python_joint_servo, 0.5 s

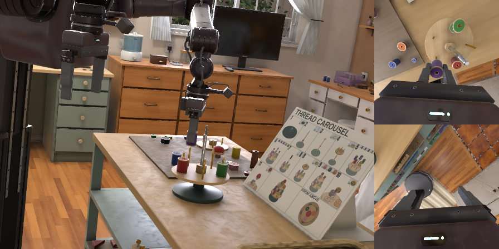R joints 6 126 -1 128 -70 31 131, 366 -354 339, -1 0 -100, 0 -100 0, 110. L joints 100 35 -113 107 -71 2 -8, 461 151 160, 0 -1 -100, 20 -98 1, 30. Torso joints 821. Base. Camera 914 -1335 542, -30 93 -22, 94 33 13
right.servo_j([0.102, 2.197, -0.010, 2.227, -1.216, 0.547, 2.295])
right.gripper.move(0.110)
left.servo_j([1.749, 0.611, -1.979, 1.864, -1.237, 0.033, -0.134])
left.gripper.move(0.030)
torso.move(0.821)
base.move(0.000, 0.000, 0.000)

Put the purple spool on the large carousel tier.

right.servo_j([0.103, 2.196, -0.012, 2.228, -1.216, 0.547, 2.295])
left.servo_j([1.650, 0.585, -2.019, 1.799, -1.160, -0.045, -0.173])
left.gripper.move(0.000)
